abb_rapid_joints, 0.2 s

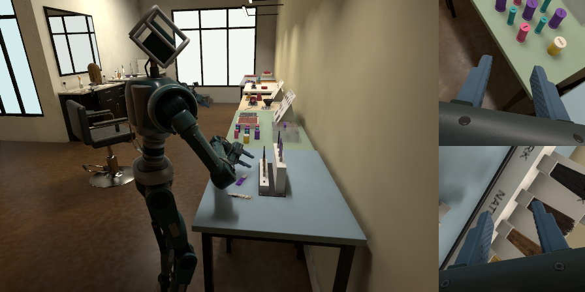R joints 29 23 -72 112 -23 -95 -45, 451 -92 73, 81 -22 -54, 57 49 66, 44. L joints -13 49 33 134 37 -83 -150, 413 462 268, 74 27 -62, 34 -94 0, 44. Torso joints 499. Base. Camera -149 -1133 619, 36 86 -36, 92 -39 -2
T_ROB_R: MoveAbsJ [28.7,23.0,-72.1,112.1,-23.2,-94.8,-44.7], vmax, fine, tool0;
T_ROB_R: g_MoveTo 44.0;
T_ROB_L: MoveAbsJ [-12.8,49.2,33.5,134.0,37.5,-83.4,-149.6], vmax, fine, tool0;
T_ROB_L: g_MoveTo 44.0;
Set_torso [499.4];
Set_base [0.0,0.0,0.0];

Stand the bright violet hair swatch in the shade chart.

T_ROB_R: MoveAbsJ [22.5,28.6,-64.3,119.2,-17.1,-88.5,-34.0], vmax, fine, tool0;
T_ROB_L: MoveAbsJ [-12.8,49.2,33.4,134.1,37.4,-83.4,-149.6], vmax, fine, tool0;
Set_base [-0.1,0.0,0.0];
